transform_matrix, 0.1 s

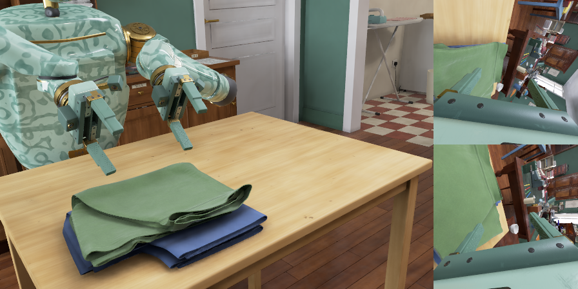R 670 -51 166, 82 16 -54, 54 4 84, 100. L 645 127 164, 83 -4 -56, 56 4 83, 100. Base. Camera 1344 -248 406, -80 49 -34, 54 84 -5
right matrix: -0.156 0.544 0.824 0.670 0.986 0.039 0.161 -0.051 0.056 0.838 -0.543 0.166; gripper: 0.100
left matrix: 0.012 0.557 0.830 0.645 0.998 0.039 -0.041 0.127 -0.055 0.830 -0.556 0.164; gripper: 0.100
base: 0.000 0.000 0.000

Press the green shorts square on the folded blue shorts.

right matrix: -0.174 0.523 0.834 0.703 0.983 0.039 0.181 -0.040 0.063 0.851 -0.521 0.160
left matrix: 0.014 0.537 0.843 0.675 0.998 0.040 -0.042 0.133 -0.056 0.843 -0.536 0.158
